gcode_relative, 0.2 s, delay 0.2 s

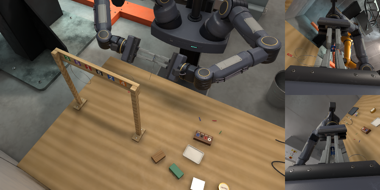R 543 -59 273, -1 99 -12, 70 -8 -71, 11. L 529 -38 257, -26 -96 -12, -70 9 71, 11. Camera 1157 190 979, -50 -24 -83, -40 92 -3

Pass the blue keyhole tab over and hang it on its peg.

T1 G91 G1 X0.0 Y0.0 Z0.0 A0.0 B0.0 C0.0 S22.4
T2 G91 G1 X0.0 Y0.0 Z0.0 A0.0 B0.0 C0.0 S0.3
